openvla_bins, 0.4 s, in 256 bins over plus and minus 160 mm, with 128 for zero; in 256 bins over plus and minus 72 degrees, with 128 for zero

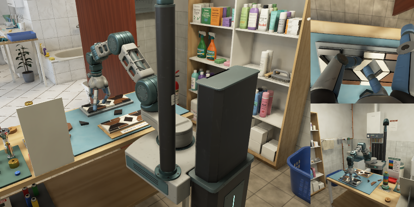R -319 -15 1527, 4 89 45, 100 0 -7, 13, tips 0 -15 157, 116 0 145, 0 16 157, -118 0 143. Base. Camera 1510, -3 -91 -42

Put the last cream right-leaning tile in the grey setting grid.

128 129 129 128 128 128 0 128 128 128 128 128 128 128 128 128 128 128 128 128 128 128
